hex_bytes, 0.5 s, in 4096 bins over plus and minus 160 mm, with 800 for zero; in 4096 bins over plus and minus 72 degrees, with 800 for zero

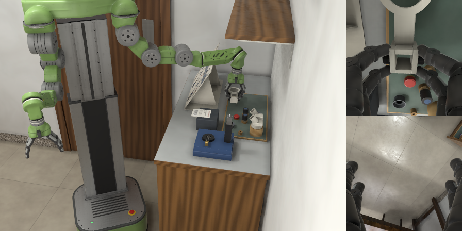R -593 1031 1319, 0 100 0, 95 0 30, 126, tips 18 -74 147, 18 74 147, -18 74 147, -18 -74 147. L 342 1060 1851, 0 100 0, 99 0 -15, 34, tips 19 24 146, 18 -26 146, -18 -26 146, -18 24 146. Base. Camera 1155, -1 54 84, 100 1 0

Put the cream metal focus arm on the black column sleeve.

7FA7FA80480080080000080080080080080080080080080080080080029978F4577FA7FA503D97800800800800800800800800800800800800800800800
